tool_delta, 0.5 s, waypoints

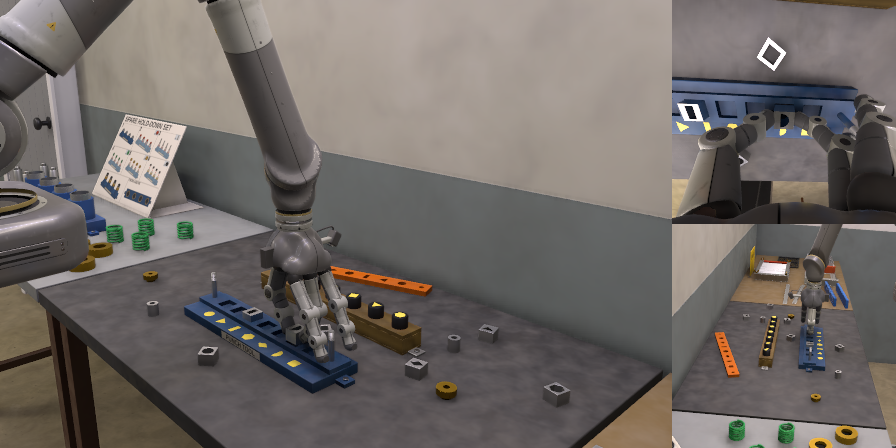R -68 475 987, 0 100 -2, 68 -1 -74, 22, tips 0 -24 175, 30 99 175, 0 21 178, -30 99 175. Camera 1382, 0 29 96, 100 0 0

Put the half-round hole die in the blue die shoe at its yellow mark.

R499500502500501499485t500512496i500500500m500481493r500500500
